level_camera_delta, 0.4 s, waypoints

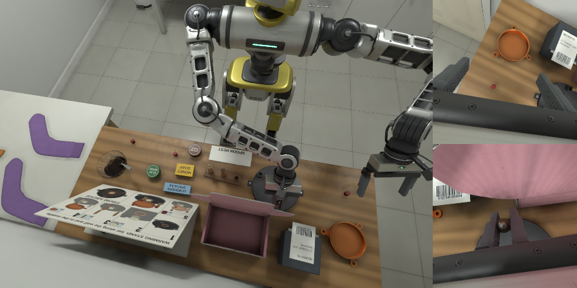R 164 802 105, -7 81 -59, -99 0 12, 17. L 444 671 128, 1 82 -57, -100 0 -1, 110. Base. Camera 889, -6 91 40, 100 6 0

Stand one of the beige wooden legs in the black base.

R500510500500500500483 L500500500 B500500500
